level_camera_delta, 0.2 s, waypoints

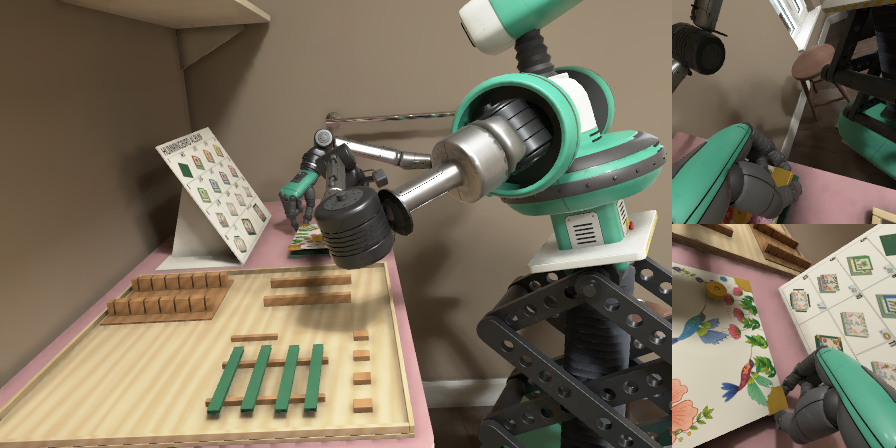R -109 364 1365, 1 100 1, -75 1 -67, 5, tips 9 34 123, 15 62 125, 6 45 63, -10 42 56, -22 42 51. L 76 363 1158, 0 100 0, -74 0 -67, 4, tips 20 -33 124, 16 -61 125, 7 -44 66, -10 -42 59, -22 -41 54. Base. Camera 385, -2 26 97, 100 7 0

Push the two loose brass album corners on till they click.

R493499505499499500495t506513496i502486495m500500500r500501500l501499500 L505498493501499501496t496498499i500502499m500500503r500501502l501501501 B500500500
